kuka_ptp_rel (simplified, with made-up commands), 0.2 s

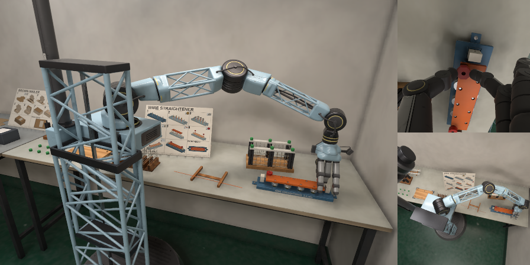R joints 46 77 -54 56 57 69 75, 402 -817 79, 0 0 -100, -97 -24 0, 21, tips 0 -23 175, 30 105 172, 0 21 177, -30 99 175. Torso joints 576. Base. Camera -694 -687 653, 85 38 -36, 41 -91 2

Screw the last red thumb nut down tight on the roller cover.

PTP_REL {A1 -0.51, A2 0.42, A3 -1.44, A4 0.35, A5 1.53, A6 0.37, A7 17.60}
GRIP(6.1)
